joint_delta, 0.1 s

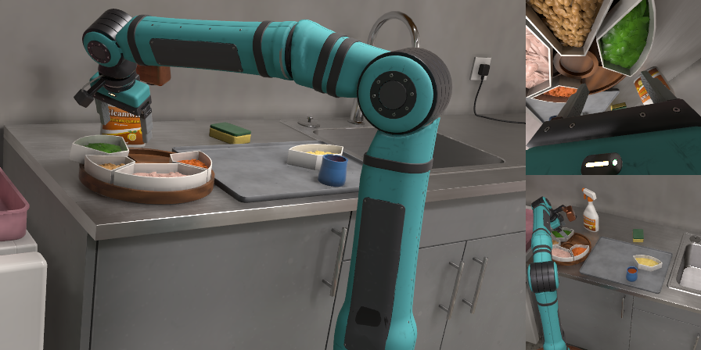R joints -45 -2 99 -30 75 94, 570 354 107, 45 -23 -86, 65 74 14, 94. Camera -862 567 511, 89 -33 -31, -30 -95 14

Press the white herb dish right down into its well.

R488535469510523591500
